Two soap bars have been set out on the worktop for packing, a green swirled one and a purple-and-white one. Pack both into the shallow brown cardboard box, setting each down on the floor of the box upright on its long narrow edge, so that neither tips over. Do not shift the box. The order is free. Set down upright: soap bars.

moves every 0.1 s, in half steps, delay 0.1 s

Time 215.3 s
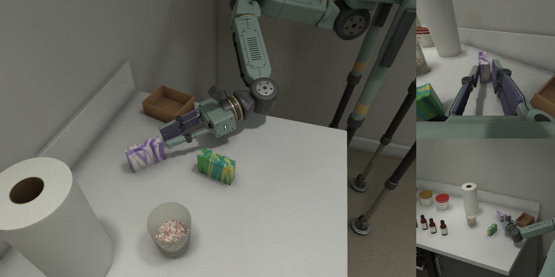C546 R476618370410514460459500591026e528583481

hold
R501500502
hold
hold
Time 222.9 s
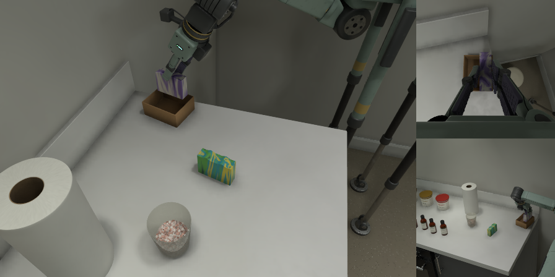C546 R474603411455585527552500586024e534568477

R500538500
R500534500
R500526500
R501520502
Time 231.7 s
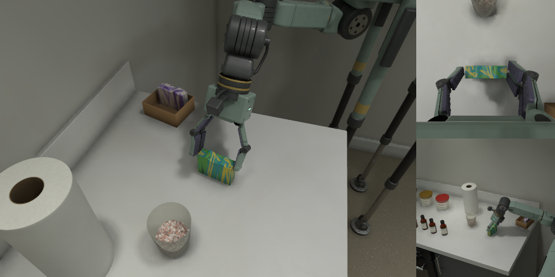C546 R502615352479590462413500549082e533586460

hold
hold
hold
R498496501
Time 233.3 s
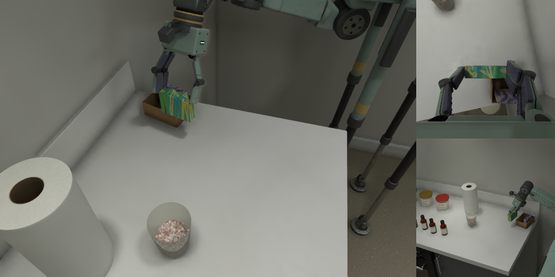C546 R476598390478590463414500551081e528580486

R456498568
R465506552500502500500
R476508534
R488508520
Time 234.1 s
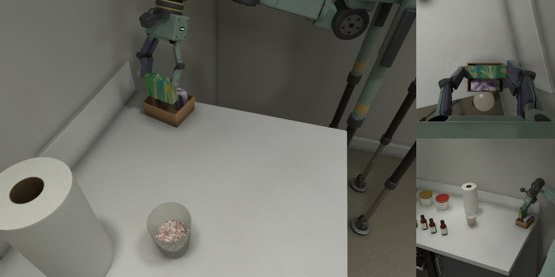C546 R468600403478590463415500552081e527582494

hold
hold
R502512499
R503526496
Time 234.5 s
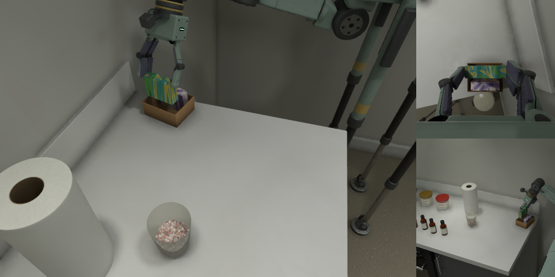C546 R467600403478590463415500552081e527582494

R501536497498500501500
R500540500
R499540503
R500532500
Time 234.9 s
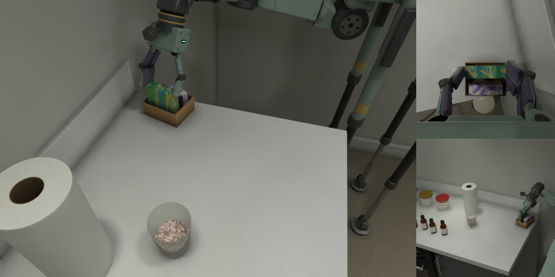C546 R468609403477590463415500552081e526587497

R502526499
R500520500
R501516502
R500510500
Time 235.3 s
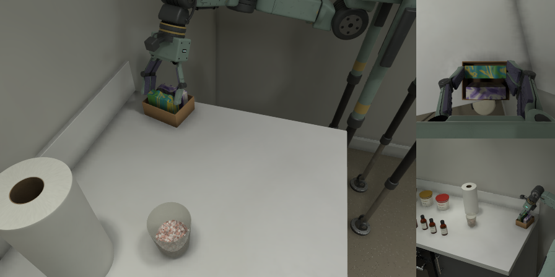C546 R468614403477590463415500552081e526590499

R500504500
hold
hold
R500502500500500500514
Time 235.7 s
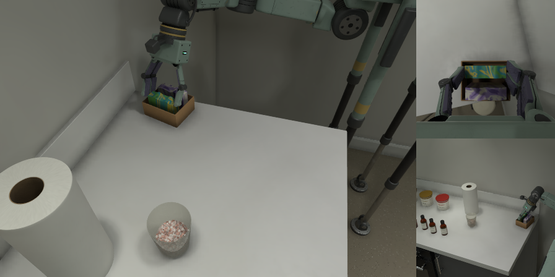C546 R468615403477590463415500552081e526590499

hold
hold
hold
hold
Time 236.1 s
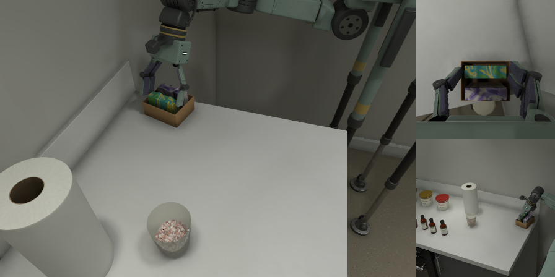C546 R468615403477590463415500552095e526590499

hold
R500488500
R500470500
R506458503
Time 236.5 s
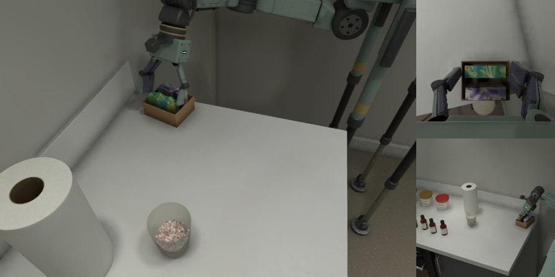C546 R468612403477590463415500552096e526589498

R517458509
R530458520
R546456529
R554460534e507488542
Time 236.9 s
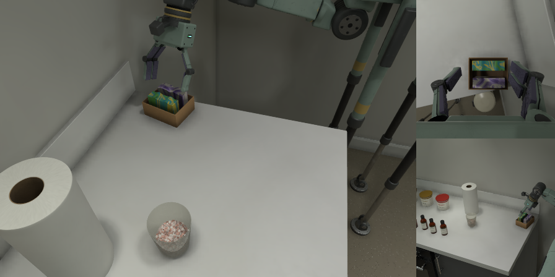C546 R474603407477590463415500552095e527584503

R550470532
R539484524
R528494517
R517498509
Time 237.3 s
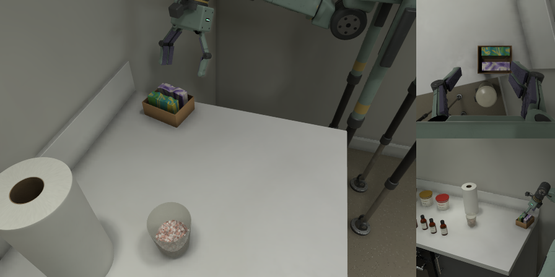C546 R483598412477590463415500552095e529583510

hold
hold
R500502500
hold
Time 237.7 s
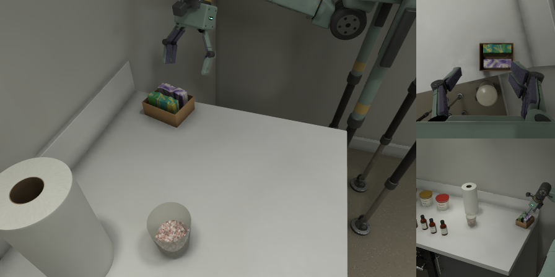C546 R484598413477590463415500552095e529583511

hold
hold
hold
hold
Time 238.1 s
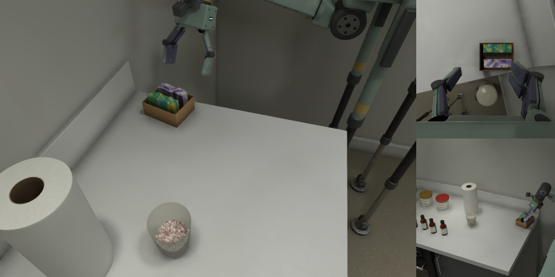C546 R484598413477590463415500552096e529583511

hold
hold
hold
hold
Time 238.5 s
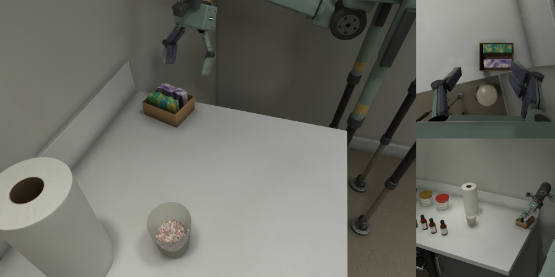C546 R484598413477590463415500552096e529583511

hold
hold
hold
hold
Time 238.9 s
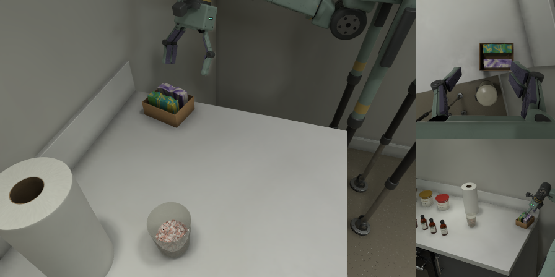C546 R484598413477590463415500552096e529583511

done
